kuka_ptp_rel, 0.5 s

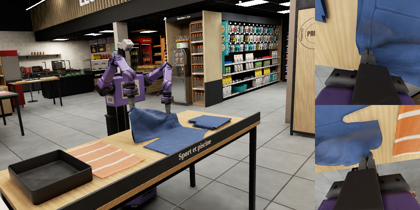R joints 147 -10 -23 86 45 -81 -1, 544 -329 1032, 0 0 -100, 0 -100 0, 7. L joints 120 5 49 76 -26 -78 74, 546 18 919, -1 -1 -100, 1 -100 1, 3. Torso joints 699. Base. Camera 1815 -1330 1361, -70 68 -20, 71 70 -7

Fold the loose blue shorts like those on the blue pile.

R: PTP_REL {A1 -1.29, A2 0.35, A3 0.03, A4 -1.58, A5 0.09, A6 -0.55, A7 0.62}
R: GRIP(4.0)
L: PTP_REL {A1 -1.03, A2 -0.45, A3 0.00, A4 -1.71, A5 0.34, A6 -0.64, A7 -0.59}
L: GRIP(0.0)
SET_base({forward 17.1, left 0.0, turn_left -0.02})
